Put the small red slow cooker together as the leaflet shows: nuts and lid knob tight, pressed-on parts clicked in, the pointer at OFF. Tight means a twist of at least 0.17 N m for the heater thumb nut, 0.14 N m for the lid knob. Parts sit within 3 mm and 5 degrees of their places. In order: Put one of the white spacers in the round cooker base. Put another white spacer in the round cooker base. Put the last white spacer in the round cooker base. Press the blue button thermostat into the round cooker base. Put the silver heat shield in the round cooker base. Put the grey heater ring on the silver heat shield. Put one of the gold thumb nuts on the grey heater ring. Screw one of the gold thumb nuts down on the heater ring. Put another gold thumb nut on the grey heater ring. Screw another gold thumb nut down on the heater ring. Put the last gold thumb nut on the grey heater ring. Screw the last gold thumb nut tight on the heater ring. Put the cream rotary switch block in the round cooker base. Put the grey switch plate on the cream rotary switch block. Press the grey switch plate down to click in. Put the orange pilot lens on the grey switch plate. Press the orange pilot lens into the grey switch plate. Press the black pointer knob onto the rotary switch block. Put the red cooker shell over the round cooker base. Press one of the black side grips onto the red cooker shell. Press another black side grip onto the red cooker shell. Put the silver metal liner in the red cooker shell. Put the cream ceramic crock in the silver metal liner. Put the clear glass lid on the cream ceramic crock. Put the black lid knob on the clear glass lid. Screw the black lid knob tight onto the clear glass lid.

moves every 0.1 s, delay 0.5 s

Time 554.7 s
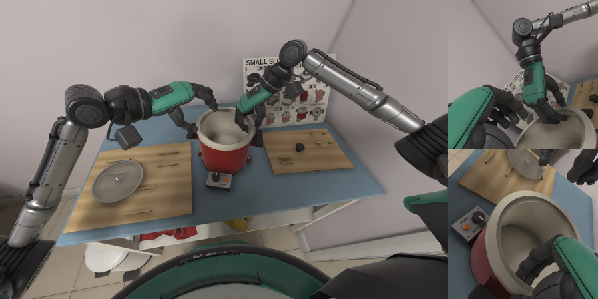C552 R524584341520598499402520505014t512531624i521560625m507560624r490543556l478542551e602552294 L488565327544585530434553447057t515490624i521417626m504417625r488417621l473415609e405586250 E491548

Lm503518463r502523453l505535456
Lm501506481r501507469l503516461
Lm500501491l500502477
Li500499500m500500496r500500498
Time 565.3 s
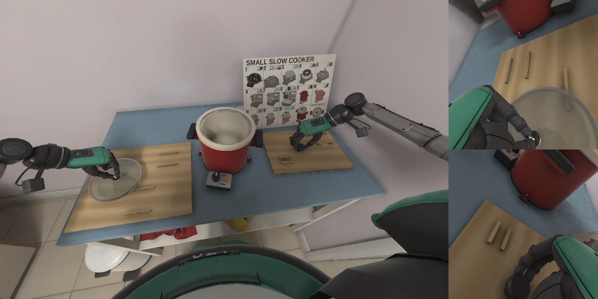C552 R583619352499600500400499504028t515524624i523568626m506567625r490543556l478542551e617554274 L407616313500600498421499438000t515462624i517446625m506455563r490458557l478459551e385572218 E491548

R486452500501503513500 L503447500
R485452500501503514500 L511450503t502490496i501510496
R486452501501504514500 L522455506
R486453501501504514500 L534466509500500500500
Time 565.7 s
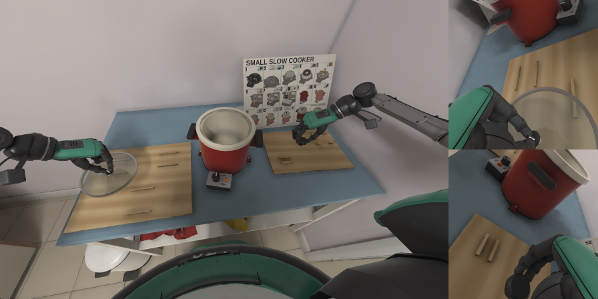C552 R580604352492600502401491506028t515524624i523568626m506567625r490543556l478542551e620549272 L407601313500600499422499438000t515462624i517446625m506455563r490457556l478459551e382567219 E491548

R486453501501503514500 L543477513
R486453501501503513500 L548488515
R486453501501504513500 L550495516
R485455500502503513500 L550499515
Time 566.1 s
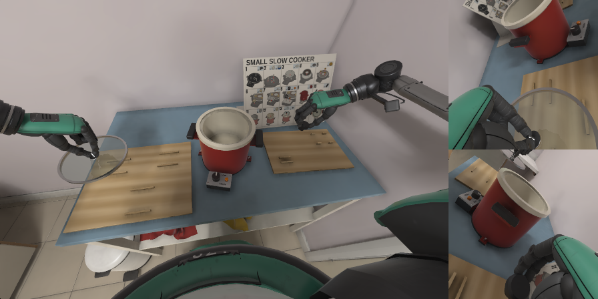C552 R573583352472596505405472511028t515524624i523568626m506567625r490543556l478542551e622544269 L412580314500600498421499438000t515462624i516446625m506455563r490457556l478459551e379560226 E491548

R487458500502503512500e502492497 L550499515
R490467500501503510500e501494499 L551499515
R493478500500502507500e501496499 L551499516502499499500
R497490500 L551499516
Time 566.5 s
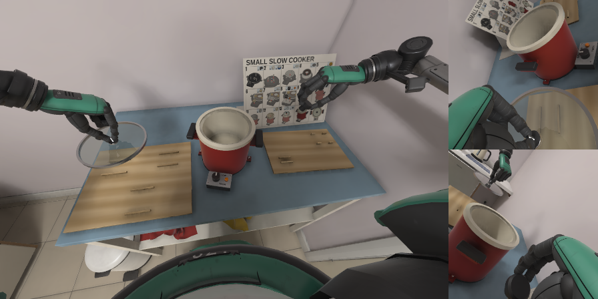C552 R566562352455589509413454515028t515524624i523568626m506567625r490543556l478542551e623541267 L432574320499600498421498438000t515462624i516447625m506455563r490457556l478459551e382562240 E491548

R499496500 L550499515
R500499500 L550498515
L551500515
L551499515
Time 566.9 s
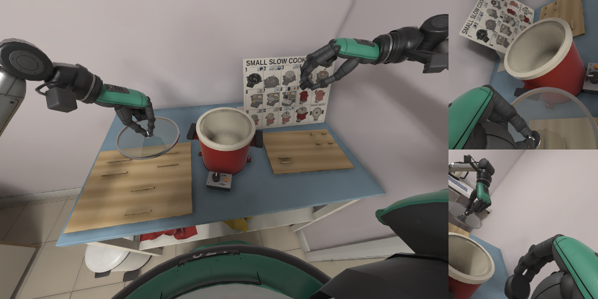C551 R561548353443581512421442517028t515524624i523568626m506567625r490543556l478542551e624539267 L453574327499600499422498438000t515462624i516446625m506455563r490457556l478459551e391567256 E491548

L550499515
Rt501517496 L548499515
L545499514
L535499511
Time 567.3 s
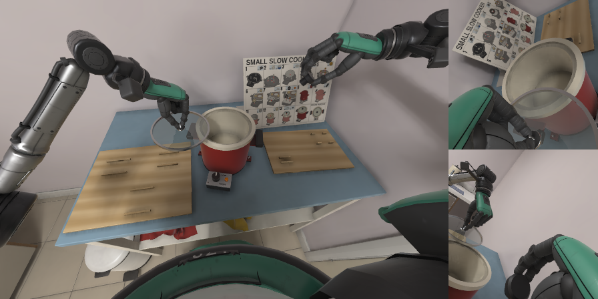C552 R561547352442581512421441517028t515524624i523568626m506567625r490543556l478542551e624539266 L475574333499600499422499438000t515462624i516447625m506455563r490457556l478459551e404568271 E491548

L524499507
L512500503501500499500
L503499501
hold
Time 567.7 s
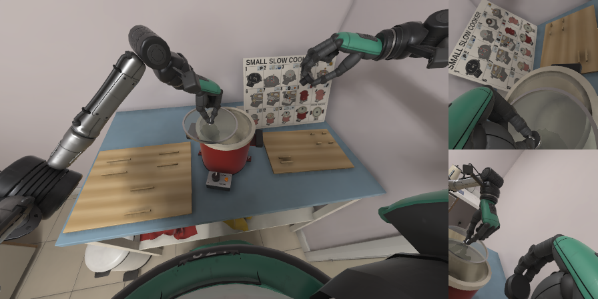C552 R561547352442581512421441517028t515524624i523568626m506567625r490543556l478542551e624539266 L496574340499600499422498438000t515462624i516446625m506455563r490457556l478459551e419566282 E491548

hold
hold
L500501500501500499500
L500503500
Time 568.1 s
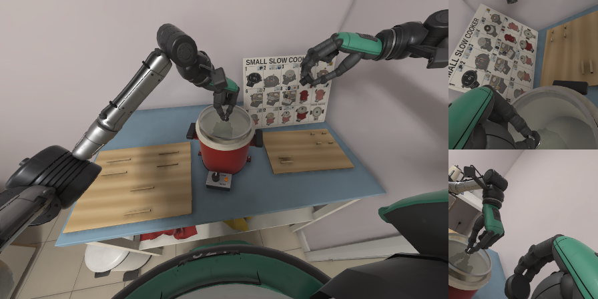C552 R561547352442581512421441517028t515524624i523568626m506567625r490543556l478542551e624539266 L502574342499600500422499438000t515462624i516446625m506455563r490457556l478459551e424565284 E491548

L500505500500500498500
L500505500
L500504501500500498500
L500504501
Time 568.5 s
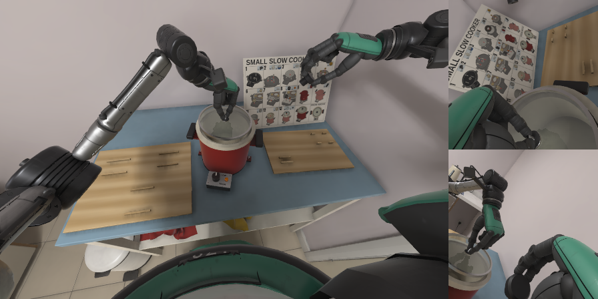C552 R561547352442581512421441517028t515524624i523568626m506567625r490543556l478542551e624539266 L502574342500600500422500438000t515462624i516446625m506455563r490457556l478459551e423566284 E491548

L500505500
L499505499t503490497
L499504499500501499500
L500504500
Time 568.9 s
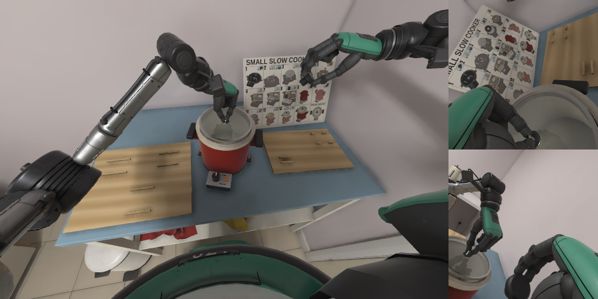C552 R561547352442581512421441517028t515524624i523568626m506567625r490543556l478542551e624539266 L503577342503600500422502438000t515462624i516446625m506455563r490457556l478459551e423568283 E491548

L500504500
L500503500
hold
L500499500
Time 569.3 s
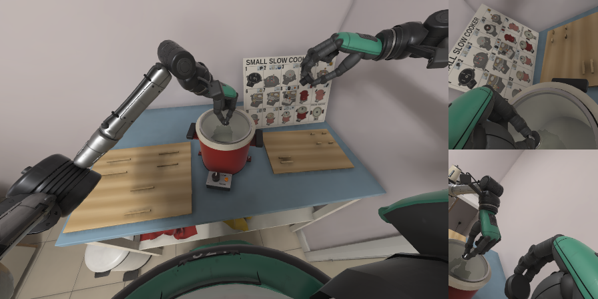C552 R561547352442581512421441517028t515524624i523568626m506567625r490543556l478542551e624539266 L502580342504600500422503438000t516462624i516447625m506455563r490457556l478459551e422569282 E491548

hold
hold
hold
hold
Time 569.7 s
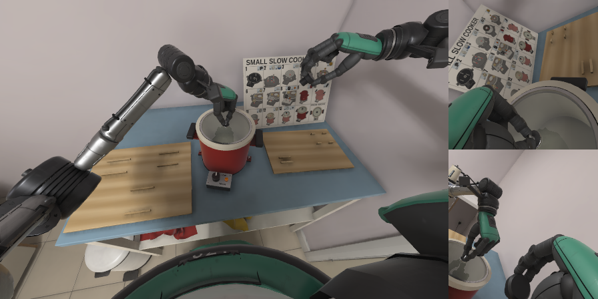C552 R561547352442581512421441517028t515524624i523568626m506567625r490543556l478542551e624539267 L502581343504600500421504438000t516462624i516447625m506455563r490457556l478459551e422570281 E491548

hold
R498490500500499499500 L500499499t501491497i502508497
R493483499501497498500 Lt500496499i500503499
R483492497502492495500 Lt500501500i500499500
R474505496502488492500 Lt500501500
R469512496502486491500 Lt501502500i500499500
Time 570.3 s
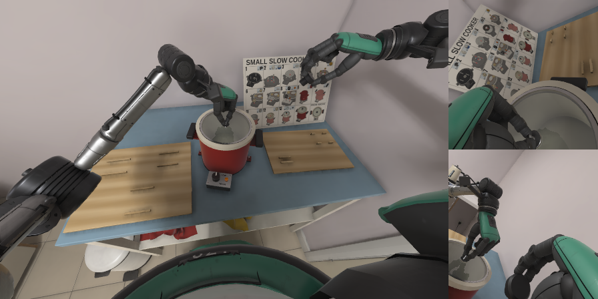C552 R561547352442581512421441517028t515524624i523568626m506567625r490543556l478542551e624539266 L502580343504600500421503438000t516462624i516447625m506455563r490457556l478459551e422570281 E491548

R468513496503486490500 L499497500t501502500i500498500
R467514495503485490500 L497488499t500504500i499495500m500500501
R467513494503485490500 L493479498501500499500t500510500i499489500m500499504r500500503l500501504
R467513494503485491500 L477476495504501495500t499510500i499488500m500500505r500502506l500501503
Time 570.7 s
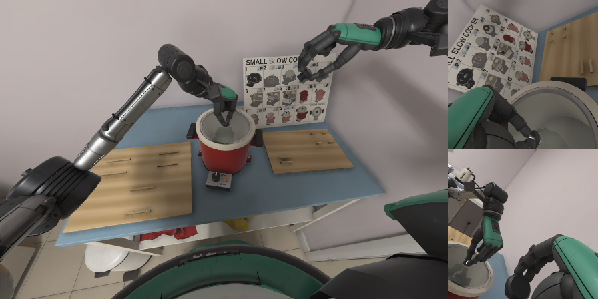C552 R554544351447585508416447507028t515524624i523568626m506567625r490543556l478542551e620543274 L502580343504600500421503438000t516463624i516445626m506455563r490457556l478459551e422570282 E491548

R467513494503485491500t500516496e478502524 L461479492506503492500m500501508r500504505l501502506
R467514494503485490500 L452481490507503491500r500502505
R467513494503486490500 L450481490507503490500m500500502r500499503l500500503
R467513494503486490500 L450481490507504490500m500500502r500499503l500500502
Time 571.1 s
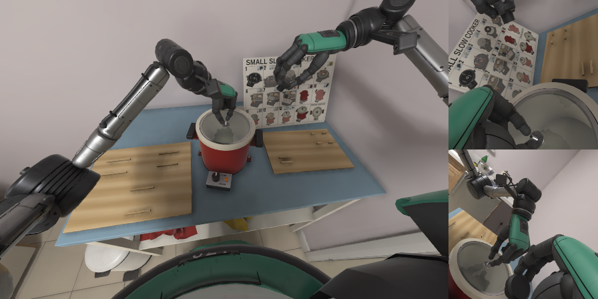C552 R540551349459591501410460485028t515524624i523568626m506567625r490543556l478542551e611547285 L501576342505600501421504438006t516468624i516440625m506455564r490457557l478459552e421568282 E491548

R468514494503485490500 L451482490507504490500r500500502
R468514495503485491500 L451482490506504490500
R468514495503486491500 L451482491506504490500m500500502r500501501
R469513494503486491500 L451482491507504490500
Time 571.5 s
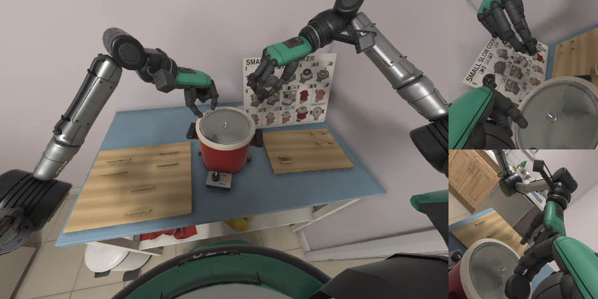C552 R527557347474596497410474464028t514524624i523567626m506567625r490543556l478542551e601548296 L483567339518598511421521443017t515475624i515431625m506456572r490459563l478461558e407571271 E491548

R471512494503487491500 L451482490507503490500
R478509496502490493500e476494510 L453483491506503490500
R485506497501493496500t502516496 L456485492506504491500
R493503498 L466488494505503493500
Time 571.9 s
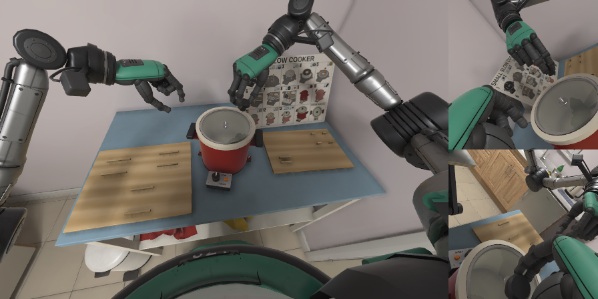C552 R513564345488599497418489444028t514524624i523567626m506567625r490543556l478542551e587548305 L463558335533592520422538450017t515475624i515431625m506456573r490460565l478461559e395573257 E491548

R498501499501499500500 L478492496503502495500
L489496498
R501499500
hold
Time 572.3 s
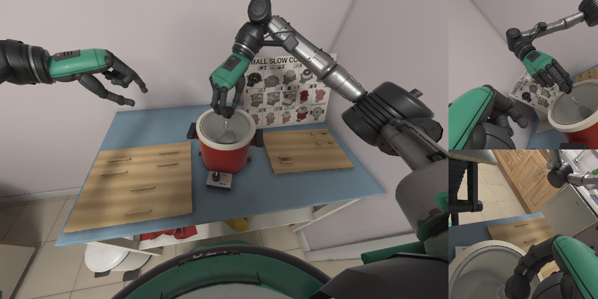C552 R504568343499600498427499432028t514524624i523567626m506567625r490543556l478542551e576546310 L443551332547584527427554459017t515475624i515431625m507456574r490460566l478461559e391574247 E491548

hold
hold
hold
hold
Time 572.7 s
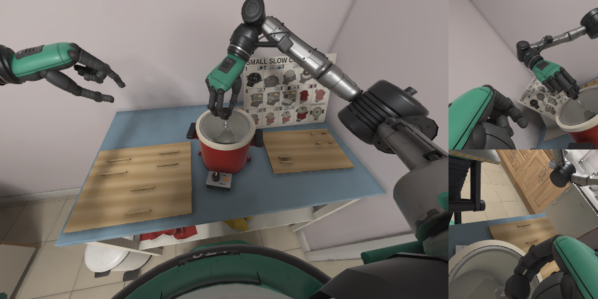C552 R503569343500600499428499431028t514524624i523567626m506567625r490543556l478542551e576546310 L437548331551581529429559462017t515475624i515431625m507456574r490460566l478461559e391575245 E491548

L501499500
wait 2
L500500500
hold
R500501500t503516496i499491497
R500503500
R500505500499500500500
R500506500
R499506500
R499505500
R500505500
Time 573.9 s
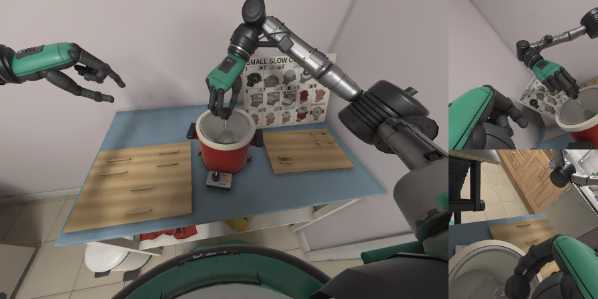C552 R503569343500600499428499431028t515524624i523567625m506567625r490543556l478542551e576547309 L437548331551581529429559462017t515475624i515431625m507456574r490460566l478461559e391575245 E491548

R501505500
R500500500
hold
hold
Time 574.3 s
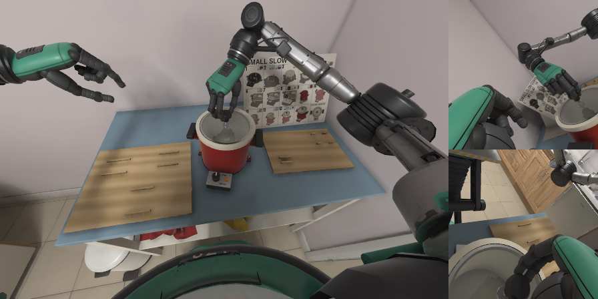C552 R503571343499600498428498431028t515523624i524567625m506567625r490543556l478542551e576548309 L437548331551581529429559462017t515475624i515431625m507456574r490460566l478461559e391575245 E491548

hold
R501500500
hold
hold
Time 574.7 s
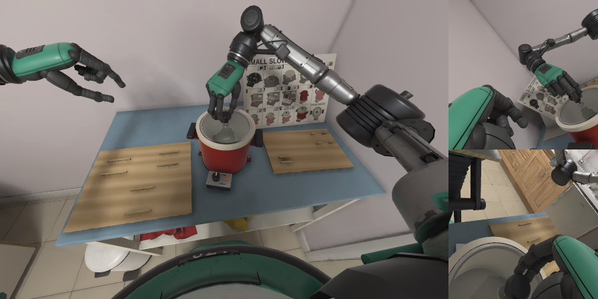C552 R503572343499600499428499431028t515523624i524567625m506566625r490543556l478542551e575548309 L437548331551581529429559462017t515475624i515431625m507456574r490460566l478461559e391575246 E491548

R500498501t500517496m501493497
R500495501
R500494500
hold
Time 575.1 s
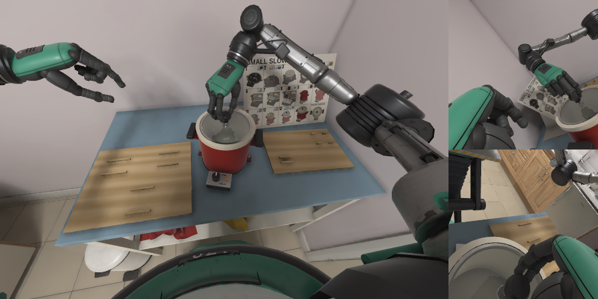C552 R503572343500600498428499431028t515523624i524567625m506566625r490543556l478542551e576548309 L437548331551581529429559462017t515475624i515431625m507456574r490460566l478461559e391575245 E491548

hold
hold
R500500500t503517496
R500502500500501500500
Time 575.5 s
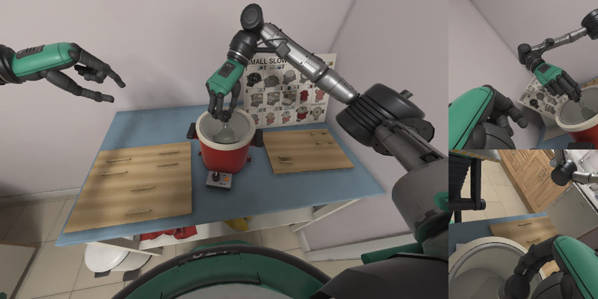C552 R503571343500600498428499431029t514523624i524567625m507567625r490543556l478542551e575547309 L437548331551581529429559462017t515475624i515431625m507456574r490460566l478461559e391575245 E491548

R501505499
R501506499
R501505499501500500500
R500505499
R500505499
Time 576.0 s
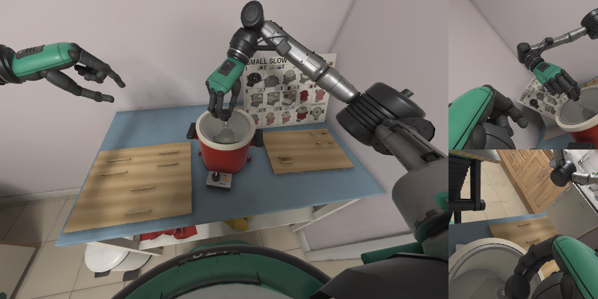C552 R503571343500600498428499431029t515523624i524567625m507567625r490543556l478542551e575547309 L437548331551581529429559462017t515475624i515431625m507456574r490460566l478461559e391575245 E491548

R500505500
R500504500
hold
hold
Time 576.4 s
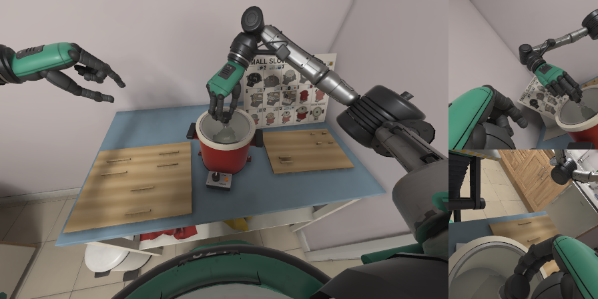C552 R503573343500600499427499432029t515523624i524567625m507567625r490543556l478542551e576549309 L437548331551581529429559462017t515475624i515431625m507456574r490460566l478461559e391575245 E491548

R500499501500502500500
R500498501500507500500
R501499501500526499500
R502499500500547499500
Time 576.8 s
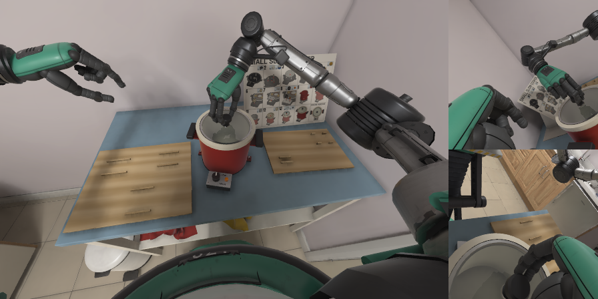C552 R503575343500600499427499432029t515523624i524567625m507567625r490543556l478542551e576549309 L437548331551581529429559462017t515475624i515431625m507456574r490460566l478461559e391575245 E491548

R502499499501557500500e546501478
R502500498501559500500t503518496m499492497
R502500498500558501500
R501500498500557501500
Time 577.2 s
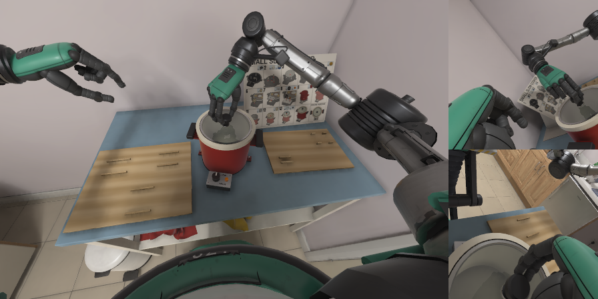C552 R504575343501600499416500445029t515523624i524567625m507567625r490543556l478542551e581550307 L437548331551581529429559462017t515475624i515431625m507456574r490460566l478461559e391575245 E491548

R500500498501557500500
R500499498501557500500
R500499498500558500500
R500499498500559500500
